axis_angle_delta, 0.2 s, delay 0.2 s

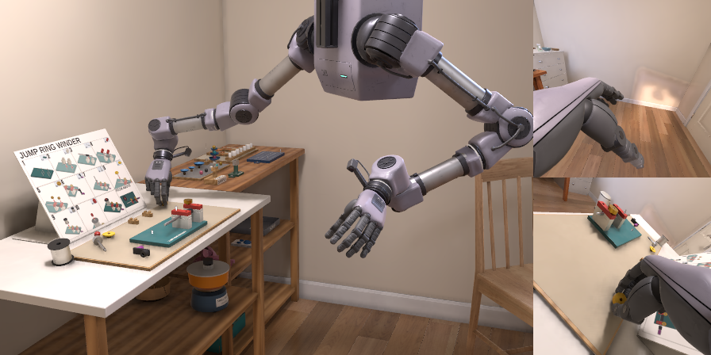R 463 -528 34, 0 0 -100, 43 90 0, 17, tips 15 30 124, 22 61 125, 5 63 125, -11 41 62, -27 37 56. L 243 364 164, 72 -6 -69, -24 -95 -17, 96, tips 15 12 123, 26 -105 124, 5 -106 125, -16 -106 122, -40 -102 103. Base. Camera 778 1559 619, -30 -92 -24, -95 31 -2

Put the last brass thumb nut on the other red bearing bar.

right position: -0.1 0.0 2.2; rotation: 0.65 0.74 0.17 0.1; gripper: 0.2; thumb: 0.2 1.9 -0.6; index: -0.1 -1.1 -0.3; middle: 0.0 -0.9 -0.3; ring: 0.0 0.1 -0.4; little: 0.0 0.1 -0.3
left position: 0.0 0.0 0.0
base: 0.0 0.0 0.0
